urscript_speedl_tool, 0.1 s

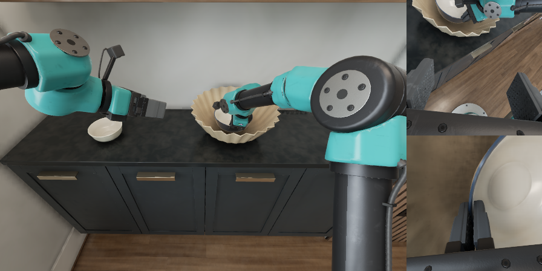R 133 514 635, -15 94 30, 8 -29 95, 5. L -138 262 409, 69 52 50, 67 -22 -71, 94. Camera 613, 0 67 75, 100 0 0

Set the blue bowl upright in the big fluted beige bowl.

speedl(in_tool([-0.008, -0.022, 0.067, 0.00, 0.00, 0.00]), a=5) # right
rq_move(255) # right
speedl(in_tool([0.000, 0.000, 0.000, 0.00, 0.00, 0.00]), a=5) # left
rq_move(0) # left
